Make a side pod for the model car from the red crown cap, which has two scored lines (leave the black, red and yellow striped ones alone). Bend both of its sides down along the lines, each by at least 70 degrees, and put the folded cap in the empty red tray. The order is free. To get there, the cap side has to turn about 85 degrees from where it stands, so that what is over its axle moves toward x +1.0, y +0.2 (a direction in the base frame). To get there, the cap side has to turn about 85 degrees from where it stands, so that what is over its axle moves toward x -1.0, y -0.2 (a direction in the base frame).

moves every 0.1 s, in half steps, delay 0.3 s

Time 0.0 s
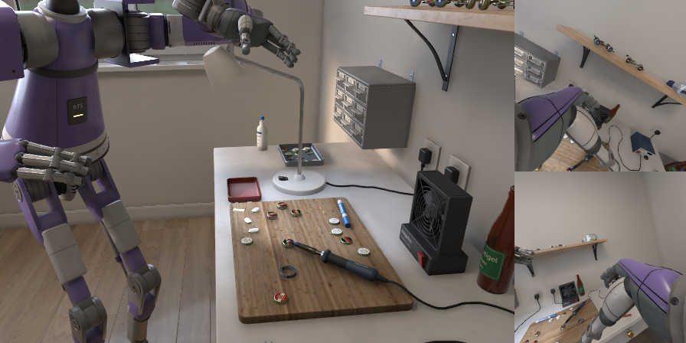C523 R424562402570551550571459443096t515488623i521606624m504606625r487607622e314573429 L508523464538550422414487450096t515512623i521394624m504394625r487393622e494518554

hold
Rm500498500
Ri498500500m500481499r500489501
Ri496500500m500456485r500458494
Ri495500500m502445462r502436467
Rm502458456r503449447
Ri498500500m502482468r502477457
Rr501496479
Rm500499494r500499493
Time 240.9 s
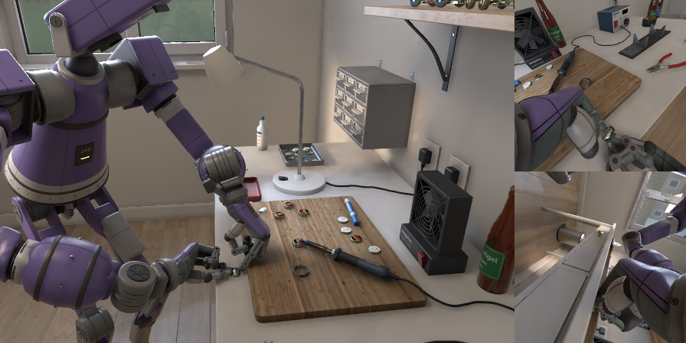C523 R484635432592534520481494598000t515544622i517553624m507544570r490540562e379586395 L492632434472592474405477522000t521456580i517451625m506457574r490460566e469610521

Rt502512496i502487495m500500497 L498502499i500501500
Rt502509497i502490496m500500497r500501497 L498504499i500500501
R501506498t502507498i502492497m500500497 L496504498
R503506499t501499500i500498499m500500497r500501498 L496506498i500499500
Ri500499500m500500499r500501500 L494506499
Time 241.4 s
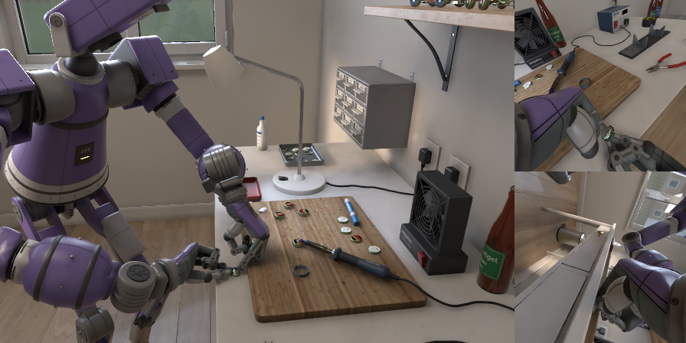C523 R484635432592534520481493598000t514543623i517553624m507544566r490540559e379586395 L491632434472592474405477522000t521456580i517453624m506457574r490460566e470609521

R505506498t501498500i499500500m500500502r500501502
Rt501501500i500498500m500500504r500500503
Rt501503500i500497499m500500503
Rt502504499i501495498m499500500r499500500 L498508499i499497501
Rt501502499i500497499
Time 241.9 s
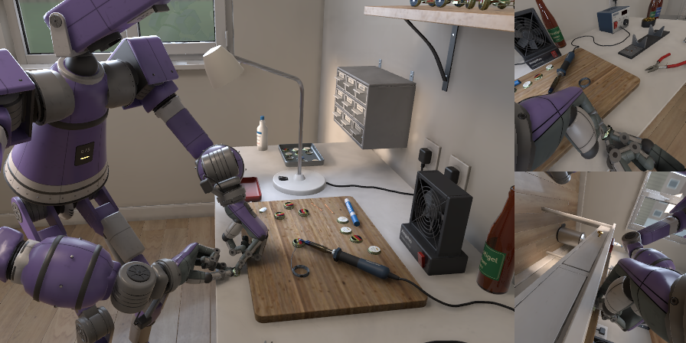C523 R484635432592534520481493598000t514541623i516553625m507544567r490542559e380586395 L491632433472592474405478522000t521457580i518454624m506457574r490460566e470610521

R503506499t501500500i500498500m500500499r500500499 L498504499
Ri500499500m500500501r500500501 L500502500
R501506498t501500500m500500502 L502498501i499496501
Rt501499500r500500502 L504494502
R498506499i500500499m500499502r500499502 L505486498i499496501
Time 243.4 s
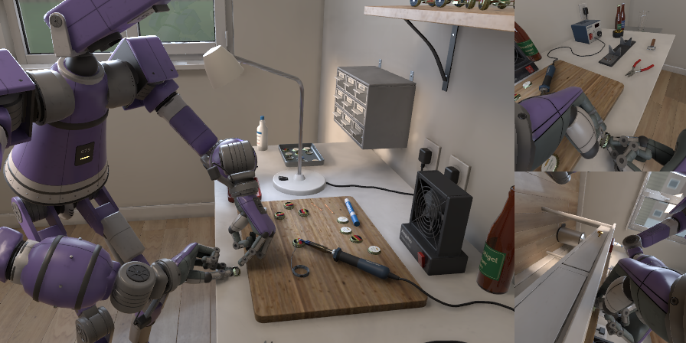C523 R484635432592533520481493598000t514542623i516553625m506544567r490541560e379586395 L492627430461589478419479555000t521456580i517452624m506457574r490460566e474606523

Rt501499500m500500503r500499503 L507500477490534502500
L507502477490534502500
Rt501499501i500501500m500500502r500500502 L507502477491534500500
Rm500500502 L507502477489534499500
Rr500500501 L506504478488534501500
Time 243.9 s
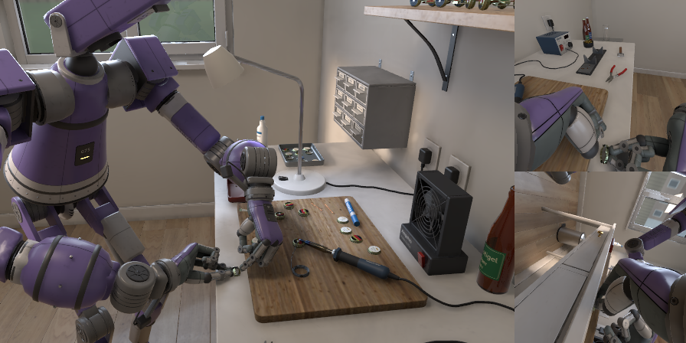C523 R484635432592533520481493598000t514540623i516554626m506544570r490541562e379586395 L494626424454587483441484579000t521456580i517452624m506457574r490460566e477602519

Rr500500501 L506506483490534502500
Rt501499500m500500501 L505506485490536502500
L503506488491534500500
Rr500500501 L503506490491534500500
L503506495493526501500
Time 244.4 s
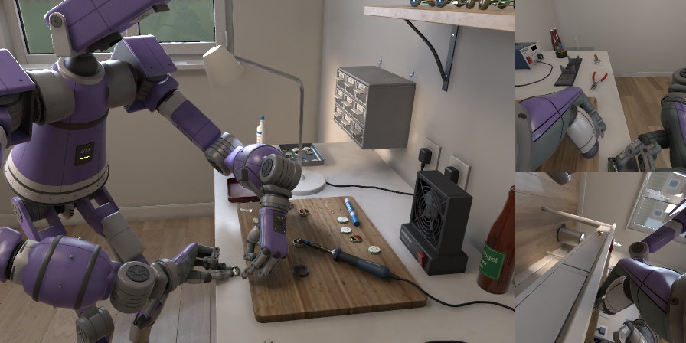C523 R484635432592534520482494598000t514540624i516554625m506544572r490541564e379586395 L495627419448585491471492595000t521456580i517452624m506457574r490460566e479596511

hold
hold
Li500502500
Rm500500501 Lt500499503i499498501
Lt499502520i498482504
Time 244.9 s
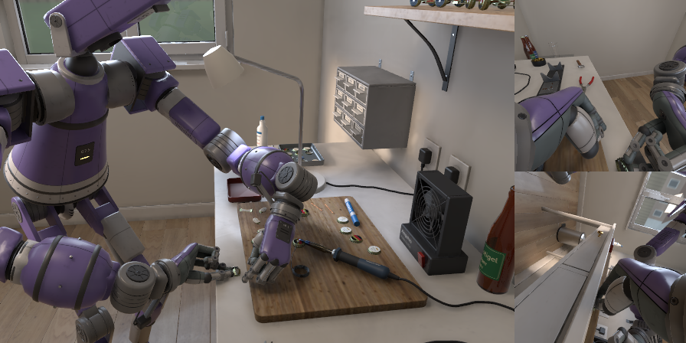C523 R484635432592534520481494598000t514540624i516554625m506544572r490541565e379586395 L495628418446584496488497599000t521456580i517452624m506457574r490460566e479592505

Lt497521540i497461504
L500500500500502500500t495545540i498452500
Lt496549523i499460496
Lt498536505i501476495
Lt499518497
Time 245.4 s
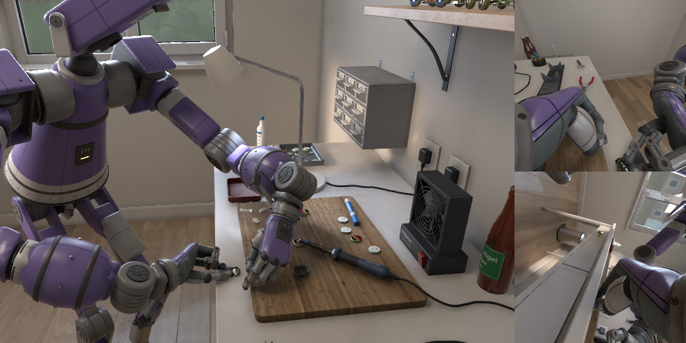C523 R484635432592533520481494598000t514540624i516554625m506544573r490541565e379586395 L495628418447584496488497599036t517485624i514411628m506457574r490460566e479592505

hold
Lt500503499
hold
hold
hold
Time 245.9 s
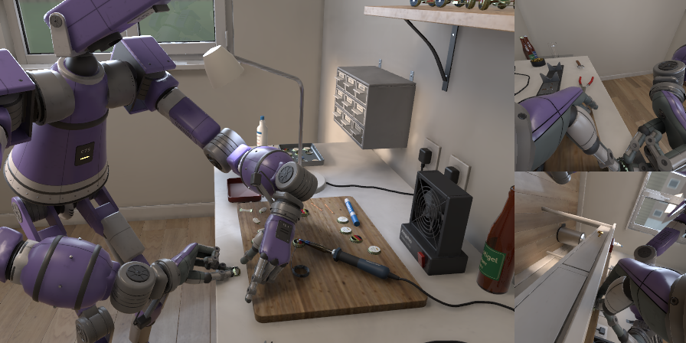C523 R484635432592533520481494598000t514540624i516554625m506544573r490541565e379586395 L495628418447584496488497599071t515512623i515395624m506457574r490460566e479592505

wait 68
L500508500
L499516502
L496516503
L496512503
L497510501
L496508498
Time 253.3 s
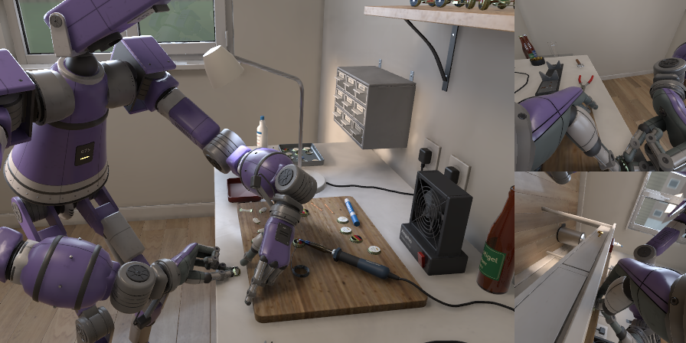C523 R484635432592533520481493598000t514540624i516554625m506544573r490541565e379586395 L495631419447584497488497599071t515512623i515395624m506457574r490460566e479593505

L496506498
L496504498
L496504498
R501506498 L496504498
R503506499 L497504501
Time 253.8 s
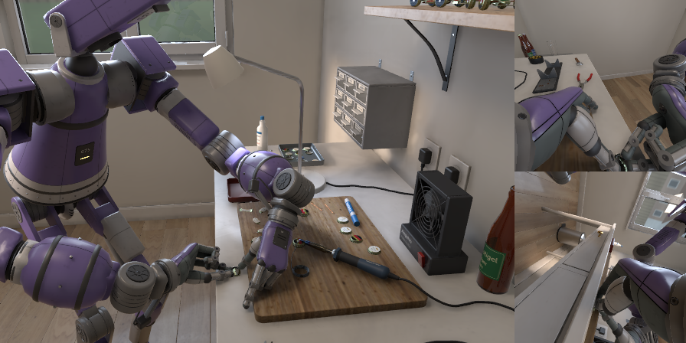C523 R484635432592533520481494598000t514540624i516554625m506544573r490541565e379586395 L494632418447584496488497599071t515512623i515395624m506457574r490460566e478594505

L497504501
hold
hold
hold
hold
hold
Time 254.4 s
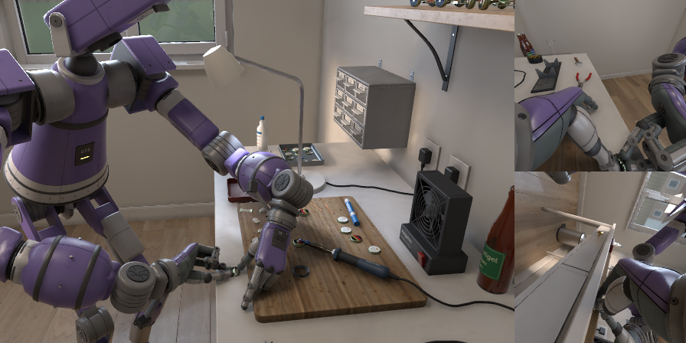C523 R484635432592534520481493598000t514540624i516554625m506544573r490541565e379586395 L493633418447584497489496599071t515512623i515395624m506457574r490460566e478594505

hold
hold
hold
hold
Lt501500500
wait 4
Lt502500500
Lt502499500
hold
hold
Lt502497500
Lt502496501
hold
Lt503497501
hold
hold
L499504497498496499500
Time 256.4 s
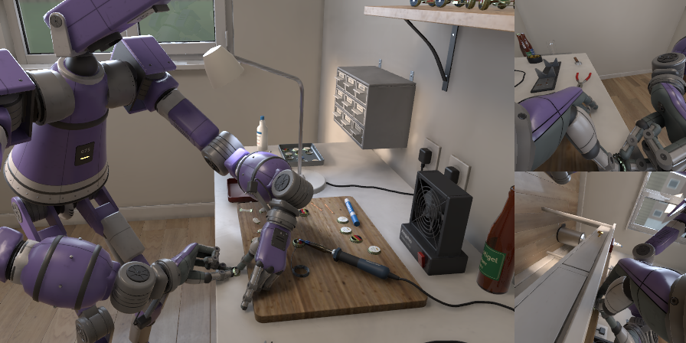C523 R484635432592534520481493598000t514540624i516554625m506544573r490541565e379586395 L493633419447584497489496599070t515511623i515395624m506457574r490460566e478594505

R504506500 L496504498496496500500t502498500
L494506499496496500500
R506506501 L494510499496496500500
R509506500 L493512497496496500500t503497501
L490514497t503497501
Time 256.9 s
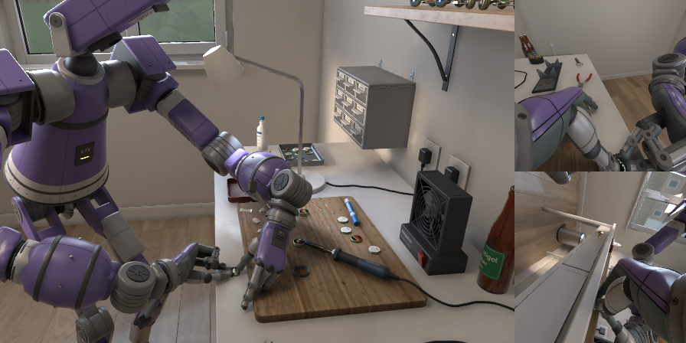C523 R484635432592534520481493598000t514540624i516554625m506544573r490541565e379586395 L493632419447585495487498599070t515511622i515395624m506457574r490460566e478595507

L490514497497496501500
Lt505496501
hold
Lt506496501
Lt507497501
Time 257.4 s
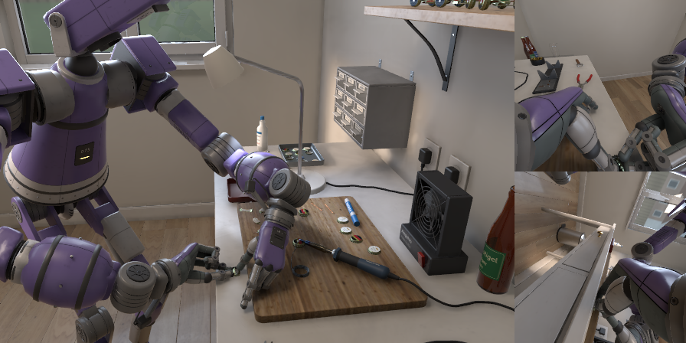C523 R484635432592534520481493598000t514540624i516554625m506544573r490541565e380586395 L493632418447585494487498599070t513511622i515395624m506457574r490460566e477596507

hold
hold
Lt508496501
hold
hold
Lt509497501
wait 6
Lt508497501
hold
hold
hold
Lt507497501
hold
hold
hold
hold
Lt507497500
hold
Lt506497500
Lt506497501
Lt505497501
hold
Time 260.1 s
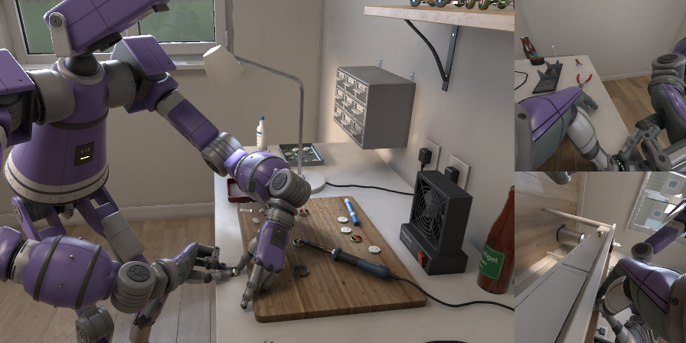C523 R484635432592534520481493598000t514540624i516554625m506544573r490541565e380586395 L493632418447585494487499599070t513511622i515395624m506457574r490460566e477596507

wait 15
R511506501 L493516497496494500500
L491518496
R513508500 L488518497496494500500
L487520496
R515508501 L487522494493494501500
L487522494
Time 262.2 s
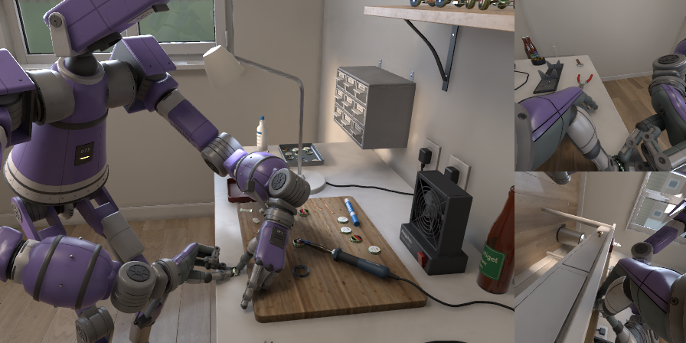C523 R484635432592534520481493598000t514539624i516553625m506544573r490541565e380586395 L493632418448585494486499599071t512512622i515395624m506457574r490460566e477596507

hold
L490520497496494500500
hold
Lt507495501
hold
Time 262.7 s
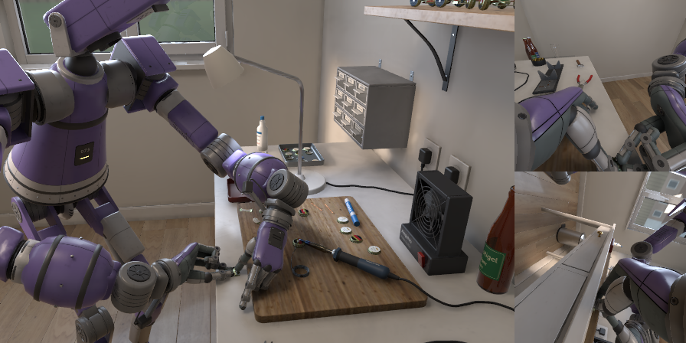C523 R484635432592534520481493598000t514539624i516553625m506544573r490541565e380586395 L492632418448585493485500599072t512513621i515395624m506457574r490460566e477597508

hold
hold
hold
hold
hold
hold
hold
hold
hold
hold
hold
hold
Lt508496501
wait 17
Lt509496502
hold
hold
hold
hold
hold
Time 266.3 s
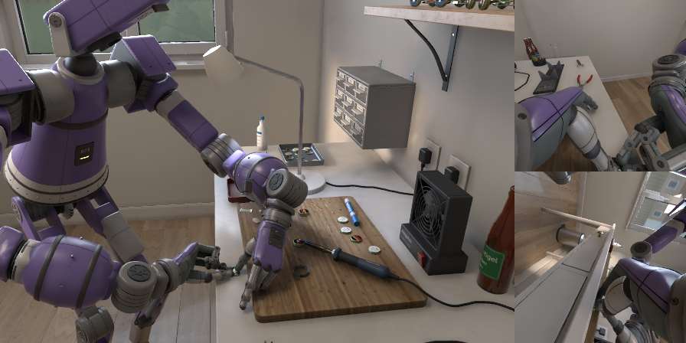C523 R484635432592534520481493598000t514539624i516553625m506544573r490541565e380586395 L492632418448585492485500599073t512514621i515395624m506457574r490460566e477597508

Lt509495501
hold
hold
Lt508495501
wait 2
Lt507495502
hold
L488522497
hold
Lt508494502
L488522497t508495501
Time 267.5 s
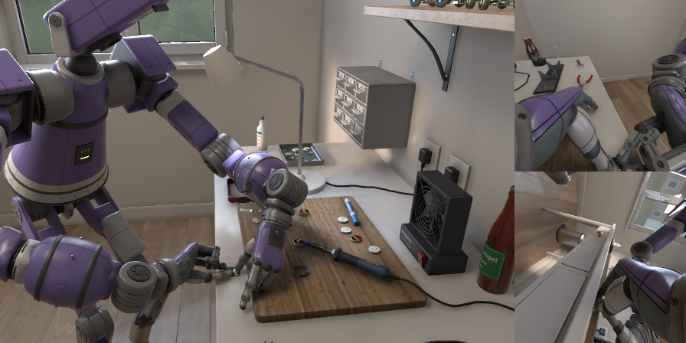C523 R484635432592534520481493598000t514539624i516553625m506544573r490541565e380586395 L492632418448585492485500599073t512514621i515395624m506457574r490460566e477597508

hold
hold
Lt508494502
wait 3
L489522499t508494502
R513508500
hold
Lt508495501
hold
hold
Lt508494502
hold
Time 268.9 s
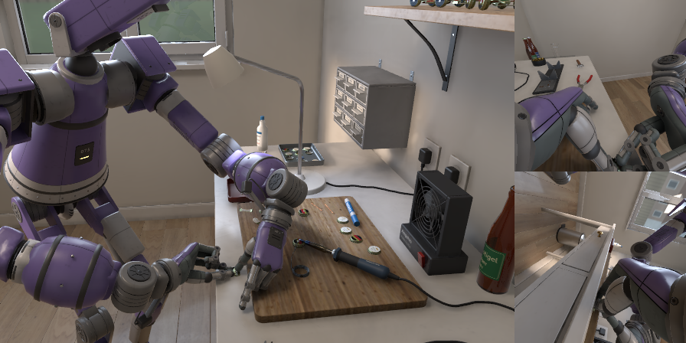C523 R484635432592534520481493598000t514539624i517553625m506544573r490541565e380586395 L492632418448585493485499599072t512513621i515395624m506457574r490460566e477597508

hold
hold
hold
hold
hold
Lt508495501
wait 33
Lt509495502
hold
hold
hold
hold
hold
hold
hold
hold
Lt509495501
hold
hold
hold
hold
hold
Lt508495501
